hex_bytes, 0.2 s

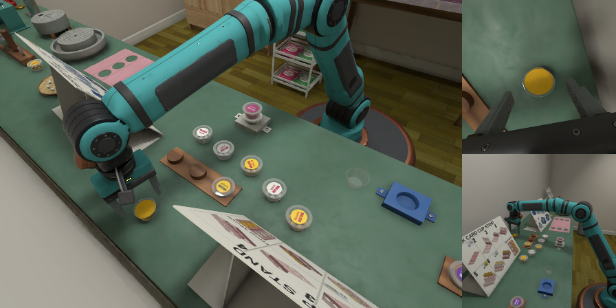R -243 522 321, 0 100 0, -77 0 -64, 79. Camera 585, -5 76 65, 100 6 0

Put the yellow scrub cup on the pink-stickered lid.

8028048A1800800800470
